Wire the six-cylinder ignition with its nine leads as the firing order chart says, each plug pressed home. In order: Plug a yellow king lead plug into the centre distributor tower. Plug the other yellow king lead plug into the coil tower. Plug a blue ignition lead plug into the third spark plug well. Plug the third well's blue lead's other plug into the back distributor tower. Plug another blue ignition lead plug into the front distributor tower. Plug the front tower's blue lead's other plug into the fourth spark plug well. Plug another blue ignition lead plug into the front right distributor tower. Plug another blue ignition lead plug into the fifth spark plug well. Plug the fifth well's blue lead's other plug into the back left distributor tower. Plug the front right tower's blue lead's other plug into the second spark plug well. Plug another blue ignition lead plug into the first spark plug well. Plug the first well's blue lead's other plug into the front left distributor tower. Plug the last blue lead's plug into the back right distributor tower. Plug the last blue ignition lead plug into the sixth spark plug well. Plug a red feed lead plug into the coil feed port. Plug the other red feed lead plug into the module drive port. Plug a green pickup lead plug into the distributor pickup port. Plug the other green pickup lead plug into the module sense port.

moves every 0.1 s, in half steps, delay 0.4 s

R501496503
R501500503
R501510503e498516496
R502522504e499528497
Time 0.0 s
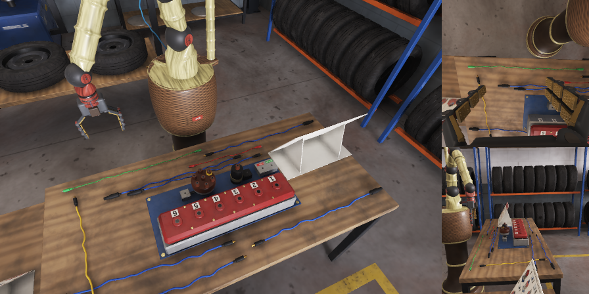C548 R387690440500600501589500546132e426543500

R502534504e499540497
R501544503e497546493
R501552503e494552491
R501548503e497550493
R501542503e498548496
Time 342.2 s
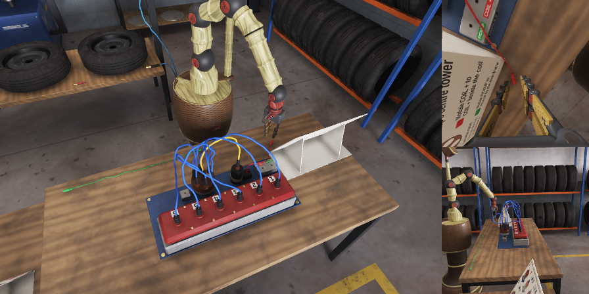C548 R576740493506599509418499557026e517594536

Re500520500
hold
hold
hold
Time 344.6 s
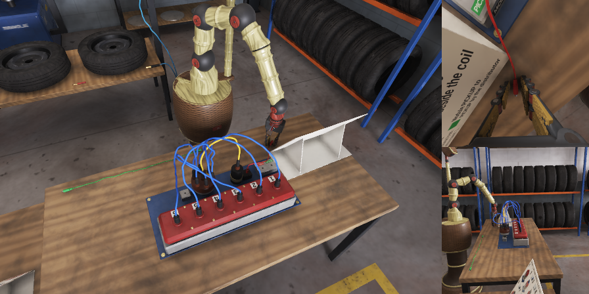C548 R578758494504600508410500544026e527605530

R497496501500500500473
hold
hold
hold
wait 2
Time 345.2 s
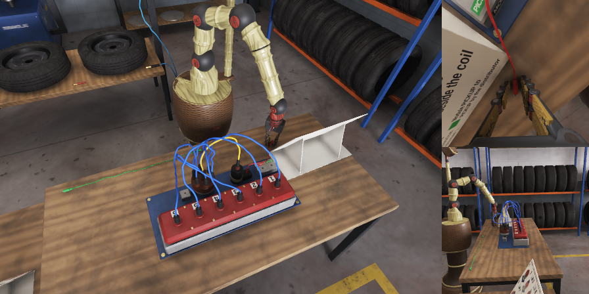C548 R578758494504600508410500544026e527605530

hold
hold
hold
hold
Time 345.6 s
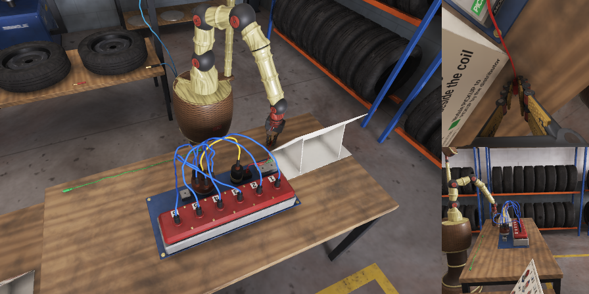C548 R578758494504600508410500544012e527605530

hold
hold
hold
hold
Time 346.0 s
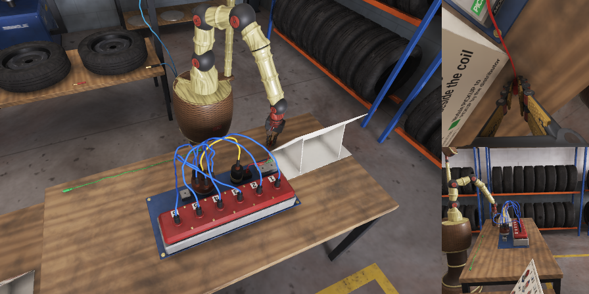C548 R578758494504600508410500544011e527605530

R496496499
hold
R496496499
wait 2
R491472496497498501500
R482448491493496503500
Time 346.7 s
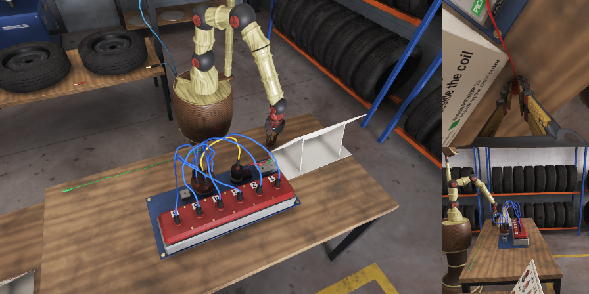C548 R578758494504600508410500544011e526605530

R468428491483492508500
R454428494474488511500
R449438498467484514500
R448452502466484516500
R452462500464484515500
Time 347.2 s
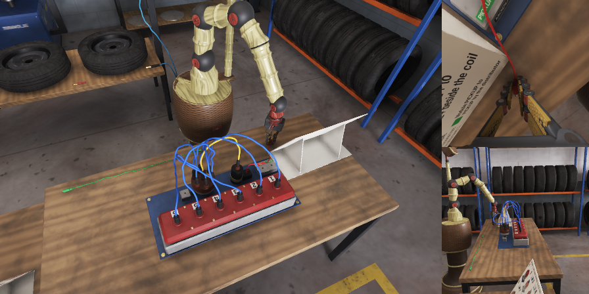C548 R577753492503600506410500543011e524602532

R456464495465484513500
R457464489465482510500
R460464484465482510500
R466466475463482509500
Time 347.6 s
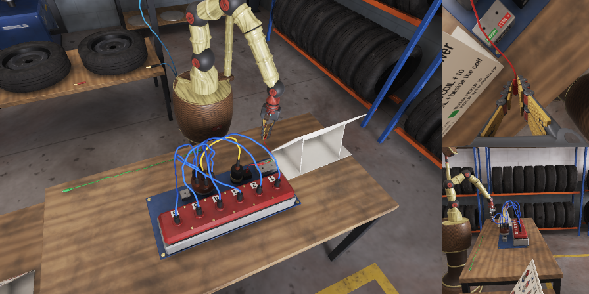C548 R567741492495599485406501534011e515593543

R472468465462484507500
R478472457463484505500
R482476450462484504500
R489482447462484504500
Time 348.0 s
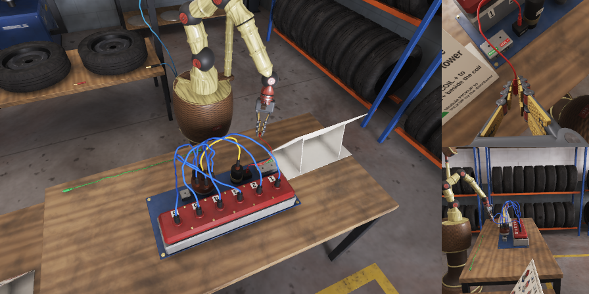C548 R558734490492592461402500522011e506591553

R494488446460486503500
R501494451460486503500e509542494
R505500456460484500500
R507504459461484498500
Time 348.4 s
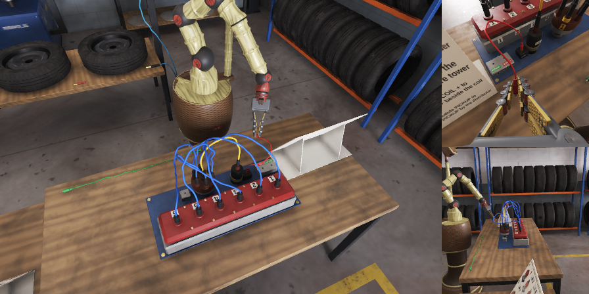C548 R554729481494579438400500510011e499595559

R506502461460484495500
R507504464460484495500
R508508462462482497500
R512514460462482497500
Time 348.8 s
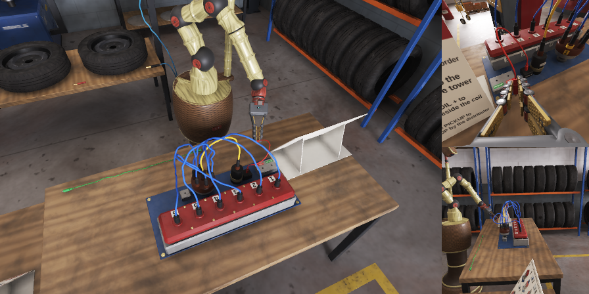C548 R554728471500559420400499500011e499604559

R512520455463484495500
R512530455467486493500
R509536456471488493500
R507538464482492495500
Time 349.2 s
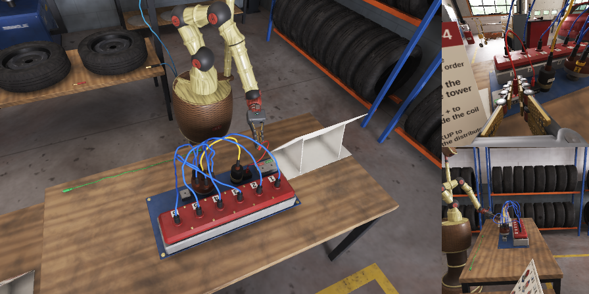C548 R556729462511536407401500489011e504614554

R503532473491494496500
R500518486
hold
hold
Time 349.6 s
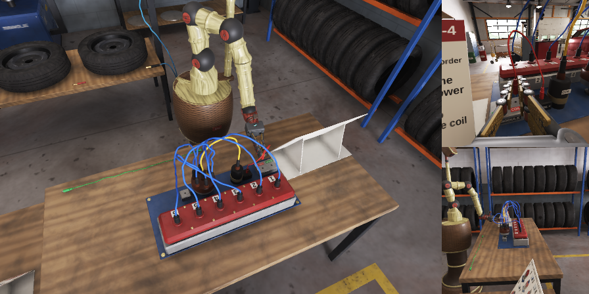C548 R559735453521513403402500479011e518627540

hold
hold
Re508502495
R497500501502500501500
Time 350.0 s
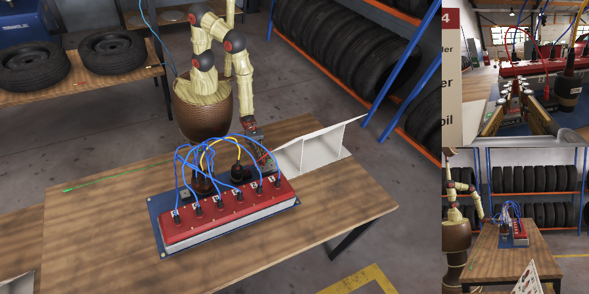C548 R560740449523509403403501477011e521634535

R499502502506500502500
R497502501509500501500
R498500499507500500500
R498502499507500500500
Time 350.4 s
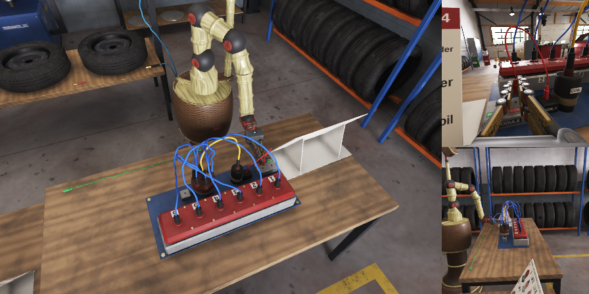C548 R560740449523509403403501477011e521634535

R500504500507500500500
R498502499509500501500
R497502501509500501500
R497502501
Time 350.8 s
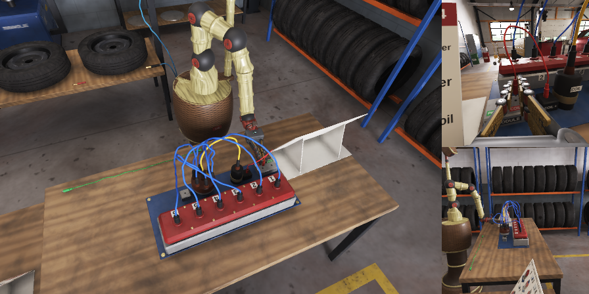C548 R560741449523513404403501477011e521631535

R497506501
R497508501
R497508501
R497508501
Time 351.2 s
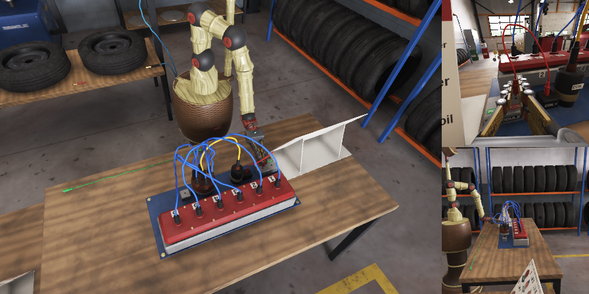C548 R560742448523519405403502477011e520629535

R497508501
R498512503
R498514503
R498516503
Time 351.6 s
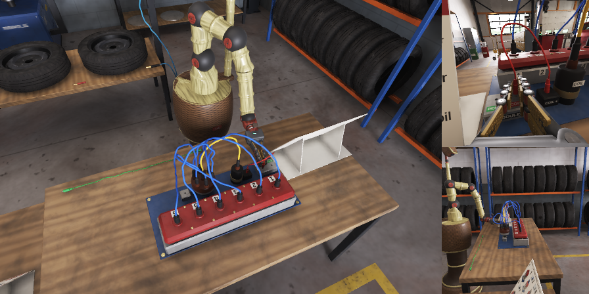C548 R560745448523520405403502477011e521631534

R498518503
R499522502
R497522501
R497498501500500500500
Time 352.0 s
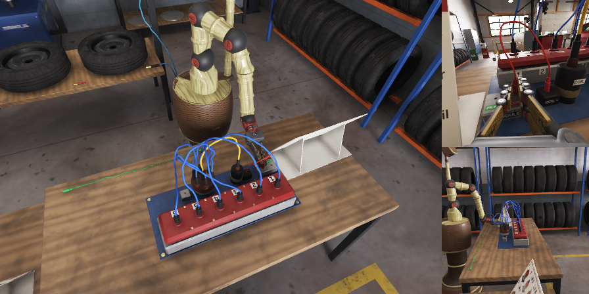C548 R560746448523518404403502477011e522633534

R497498501504500501500
hold
hold
hold
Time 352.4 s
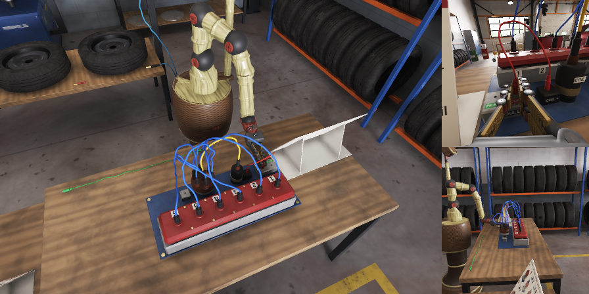C548 R560747448523517404403501477011e523635533

hold
R498496503503498499500
R498492503
Re508494491
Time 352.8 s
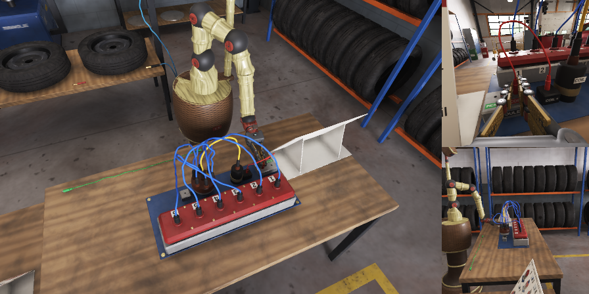C548 R560747448522519404403501477011e522633533

R498492503
hold
hold
R498496503e512504493
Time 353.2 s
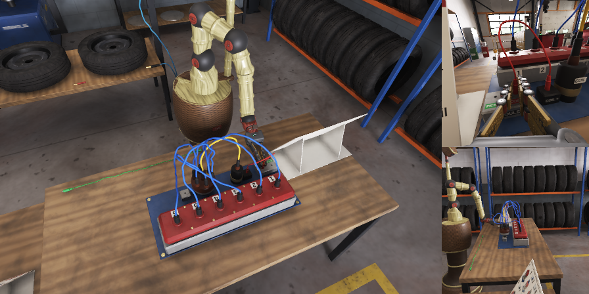C548 R560747448523520405403502477011e522632533

R498498503498500499510
R498498503500500500508
hold
hold
R497498501
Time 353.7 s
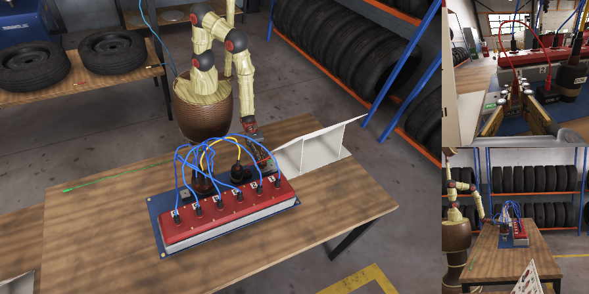C548 R560747448523520405403502477011e523632533

hold
hold
hold
R493492526
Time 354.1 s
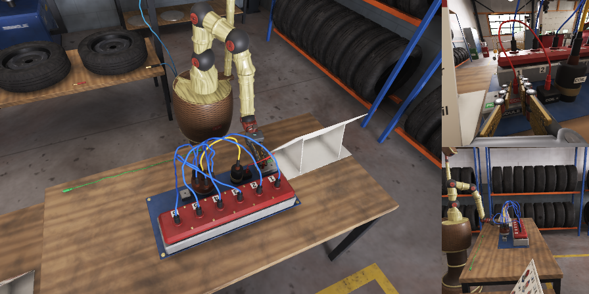C548 R560747449523520405403501477021e523632532

R488486552503502499500
R484474583507508500500
R487462594511514502500
R493452591519524503500
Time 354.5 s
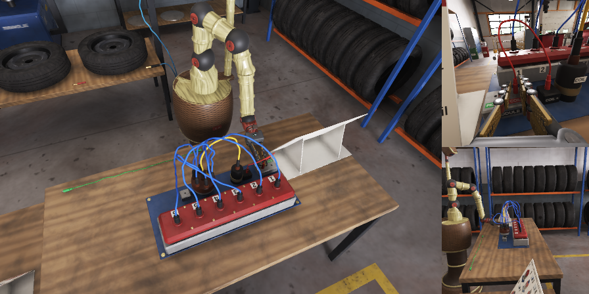C548 R560747449523520405403502477019e523632532

R501446575529532502500
R509446556537538502500
R509452542540540500500
R505458529540542497500
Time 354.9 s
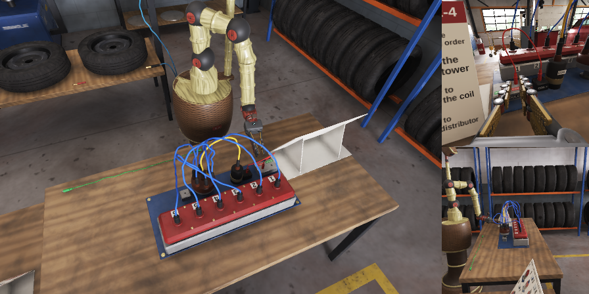C548 R557742466517526405401501483019e524624542

R499464523539540495507
R492470519538536493500
R490476515534532491500
R491482511527526491500
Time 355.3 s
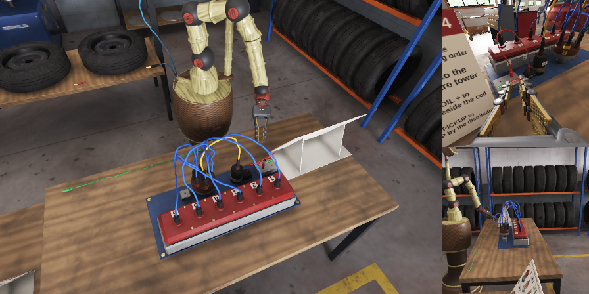C548 R559732476492549413400502510019e522605553

R493486507519520493500
hold
hold
Re526482486
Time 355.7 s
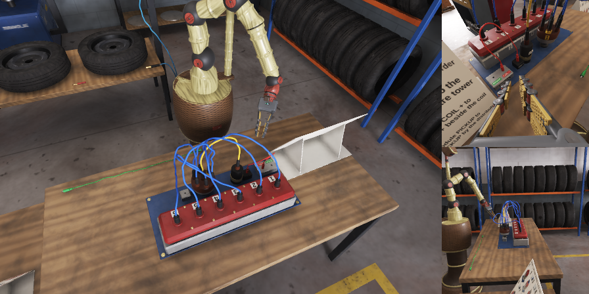C548 R557727480476569431406501534022e519594552

hold
R497498501
hold
hold
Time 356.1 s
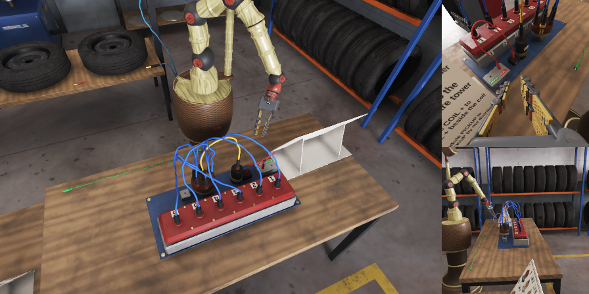C548 R557726481474573437408501540026e518591551

hold
Re513492492 B499498500
B496492500
B491484500
B487475500
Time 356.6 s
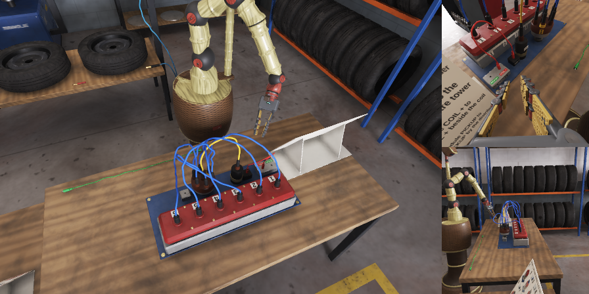C548 R557726481474573437408501540026e520590551

B483467500
R494496501501500498500 B479460500
B475454500
B472449500
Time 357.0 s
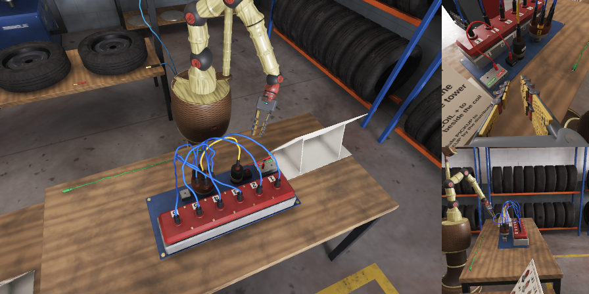C548 R553726481473573437408501540026e516589550

B471446500
B470444500
B469443501
B469443501
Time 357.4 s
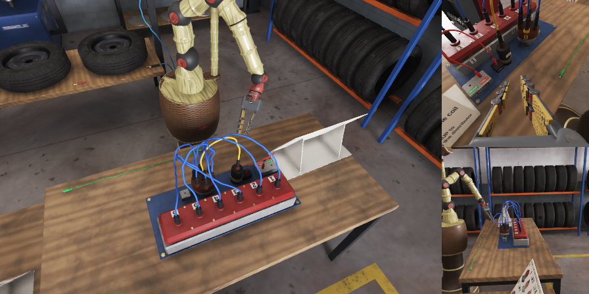C548 R533726481474573437408501540026e498589550

Re514500493 B471446500
B473450500
B476455500
B479460500
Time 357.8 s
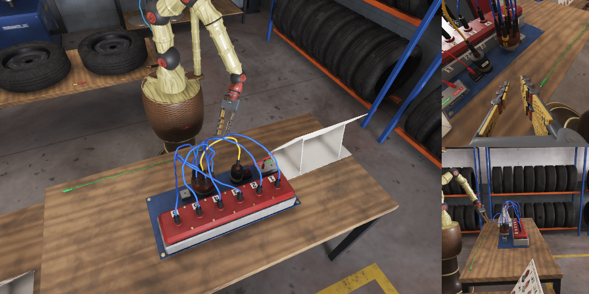C548 R507726481474573437408501540026e473589550

B483467500
B487476500
B492485500
hold
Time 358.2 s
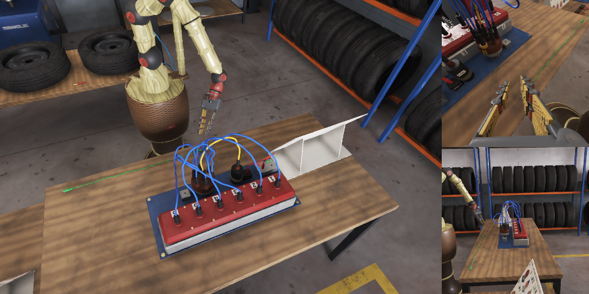C548 R484726480474573437408501539026e450589550

hold
hold
R493506500509508497500 B500500500
R487514498519518489500
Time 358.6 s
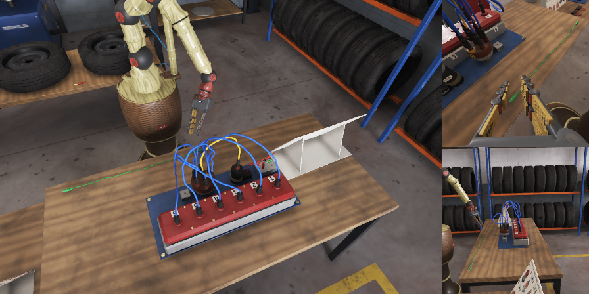C548 R474726480474574437408501539026e438589550

R487522494531530482500
R494526494536538478500
R502526494539542473500
R502526497538544470500
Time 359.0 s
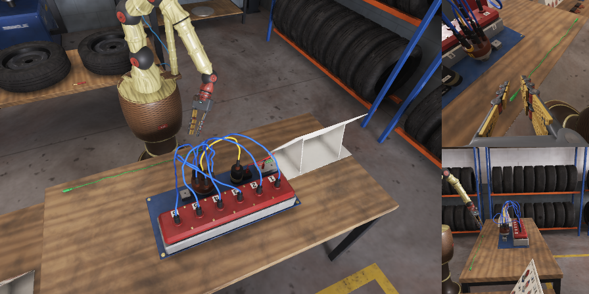C548 R474727480473576441410501543026e437589549

R499524497536542466500
R499526497534542462500
R501524496529542459500
R502528494525540461500
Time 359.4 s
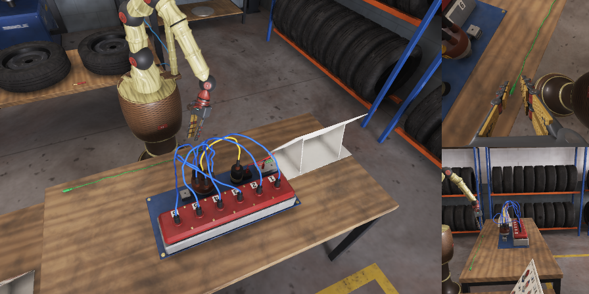C548 R473733479475592470425501566026e437588540

R499544494517530470500
R498562496510518480500
R499560502504508491500
R499542502
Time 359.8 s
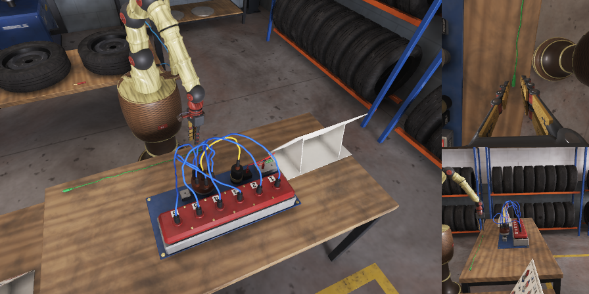C548 R474739478495600496448501586026e433587530

R498520503
R495506504501500498500
hold
R497496501500500500500
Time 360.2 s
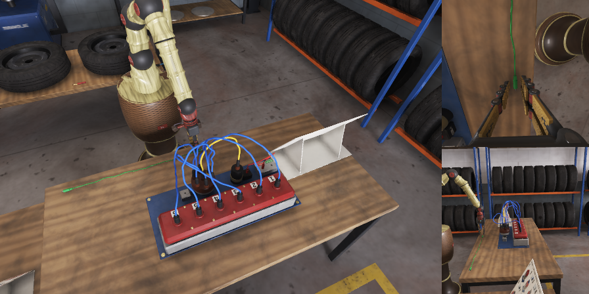C548 R474750477507600503459500591026e433593522

hold
hold
R497498501
R497502501
